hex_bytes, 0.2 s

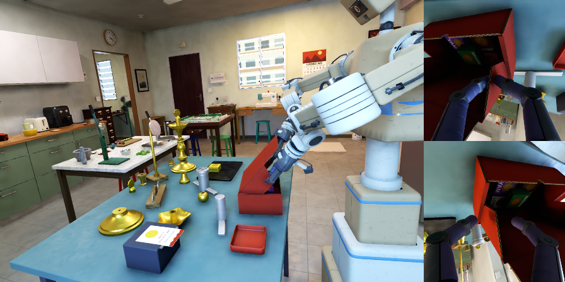R 226 341 1015, -58 77 -26, 2 -30 -95, 54, tips 0 -35 146, 0 35 147. L 169 341 799, -43 77 48, -41 30 -86, 0, tips 0 6 145, 0 -8 146. Base. Camera 1277, -2 23 97, 100 9 0

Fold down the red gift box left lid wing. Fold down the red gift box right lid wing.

87D77371F8008008009138008008008008008008008057FF800800800FFF800800800800800800800800800
